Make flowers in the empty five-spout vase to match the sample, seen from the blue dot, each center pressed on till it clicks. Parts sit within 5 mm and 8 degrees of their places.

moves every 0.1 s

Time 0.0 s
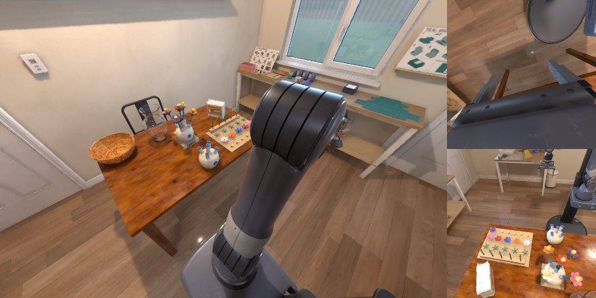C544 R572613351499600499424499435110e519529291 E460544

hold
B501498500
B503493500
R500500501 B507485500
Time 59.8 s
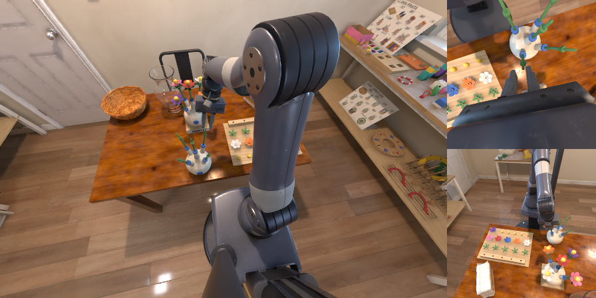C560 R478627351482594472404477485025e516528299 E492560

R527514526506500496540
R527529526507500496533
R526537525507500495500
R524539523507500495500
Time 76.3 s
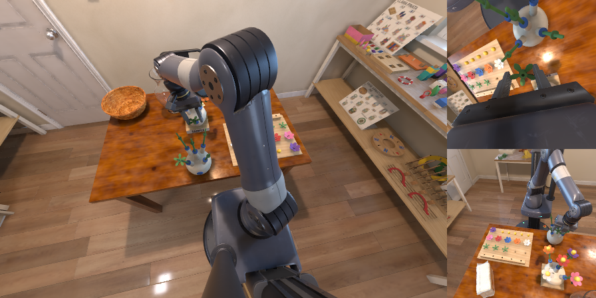C560 R463624353523596485403522491047e501534303 E492560

R457484479497502496500
R459485480497503496500
R465488482497502497500
R475491487498501498500
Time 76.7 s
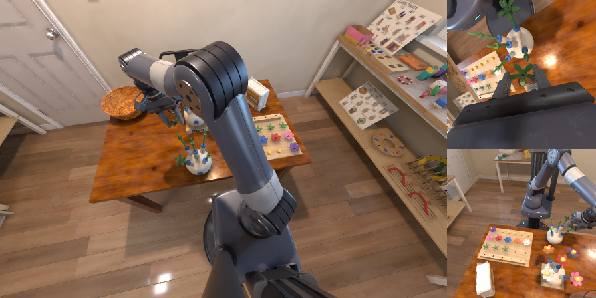C560 R446618345529594481404528493047e491538302 E492560

R485494492499501499500
R494497496
hold
hold
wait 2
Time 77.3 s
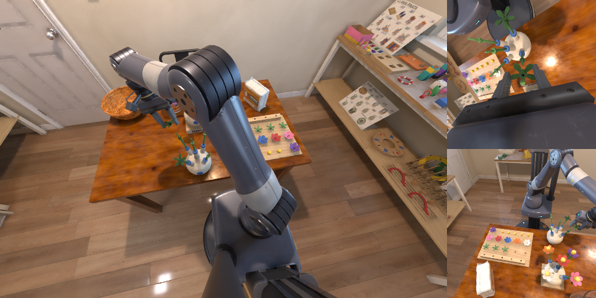C560 R443617344529594480404528494047e488539302 E492560

hold
R502499500
hold
R502500500
hold
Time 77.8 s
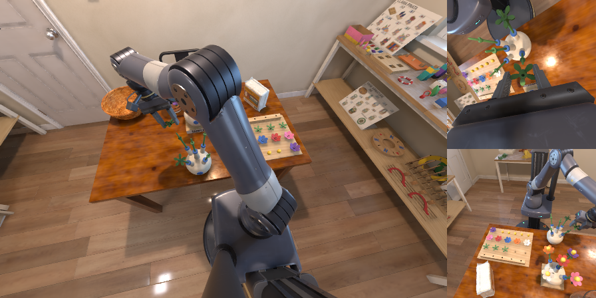C560 R443617344529594480404528494047e488539303 E492560

hold
R502502499
R503506498500500499500
R505513497
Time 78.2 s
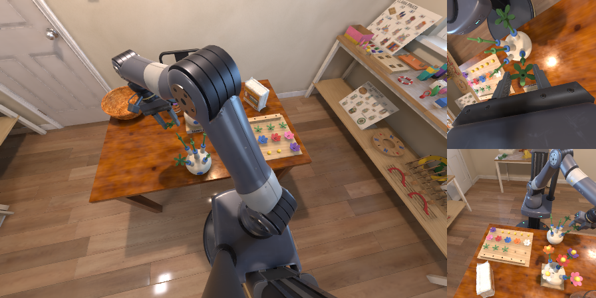C560 R444619344530593480405529494047e488540303 E492560

R506518497
R507518496
R506516496
R504512497
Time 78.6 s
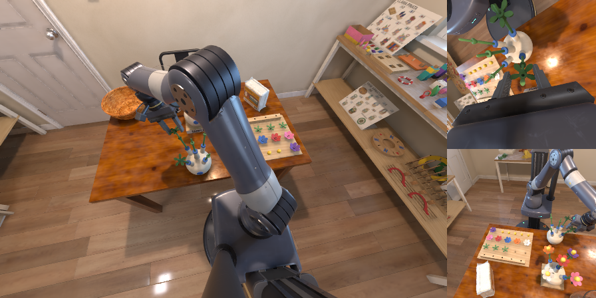C560 R446627342530593480405529494047e488540303 E492560

R504510498
R505512497
R506515496
R506514496
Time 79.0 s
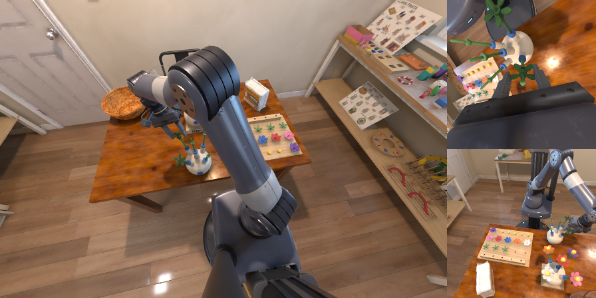C560 R448633341530593480405529494047e488540303 E492560

R505510497
R503506498
hold
hold
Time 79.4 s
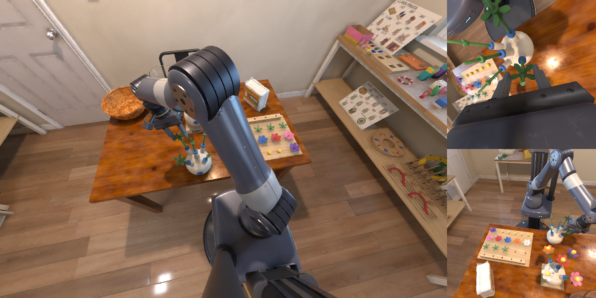C560 R449635341530593480405529494047e488540303 E492560

R501501499500500500511
hold
hold
hold
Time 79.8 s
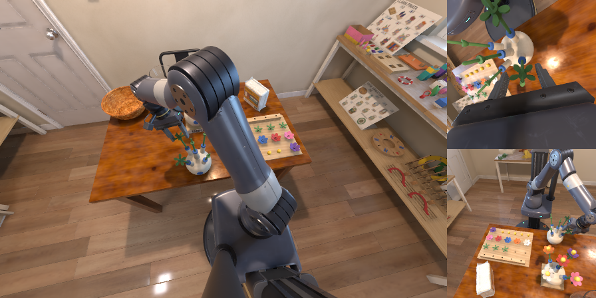C560 R449636340530593480405529494058e488540303 E492560

R501496500
R499492501
R497485503
R493476505
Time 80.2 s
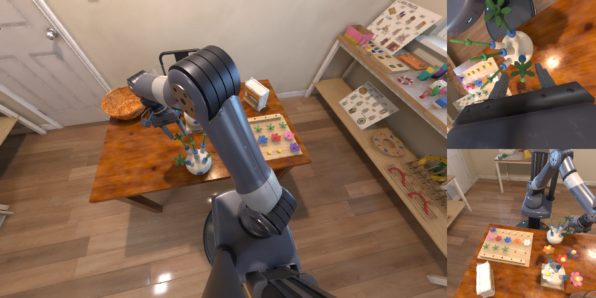C560 R447631341530593480405529494058e488540303 E492560

R501471509500499501505
R518472514501499502500
R535482518502499503500
R543499519502498504500
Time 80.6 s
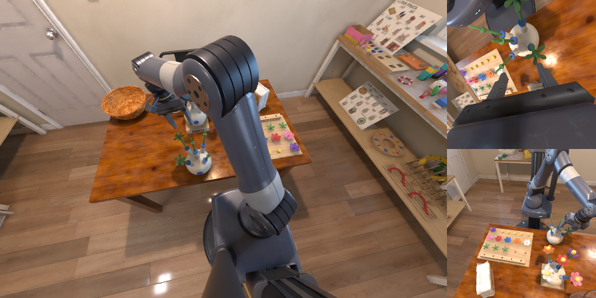C560 R457622348527595482404526493063e494536302 E492560

R545512519502498504500
R545519519503498503500
R545522519503498503500
R545523518502498504500
